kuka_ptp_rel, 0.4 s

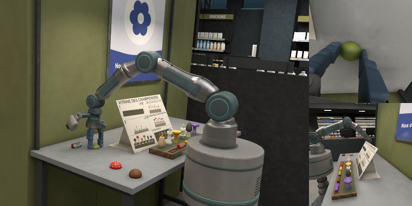R joints -2 61 73 6 45 14, 710 49 12, 2 8 -100, 28 96 8, 53. Torso joints 263. Base. Camera -337 1403 569, 44 -88 -17, -89 -46 7

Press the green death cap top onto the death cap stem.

PTP_REL {A1 0.04, A2 -7.05, A3 1.66, A4 -0.63, A5 5.29, A6 0.88}
GRIP(43.0)
